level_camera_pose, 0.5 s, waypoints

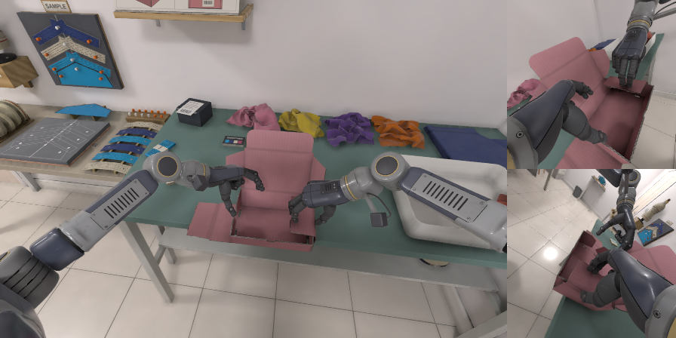R 140 535 398, -16 98 9, -98 -17 14, 44, tips 15 17 125, 23 76 125, 7 76 126, -10 40 66, -21 39 60. L -19 509 444, 44 89 -12, -69 25 -68, 85, tips 15 4 124, 24 -97 125, 6 -97 126, -9 -41 66, -22 -39 60. Base. Head 8 42. Camera 1419, 0 67 74, 100 0 0
R535634350484598509402483514044t500500500i500500500m500500500r500500500l500500500 L495627361544589488431525432085t500500500i500500500m500500500r500500500l500500500 B500500500 E500500

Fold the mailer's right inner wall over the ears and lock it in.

Ri501501501 L493627361575565490474516405085l500500499
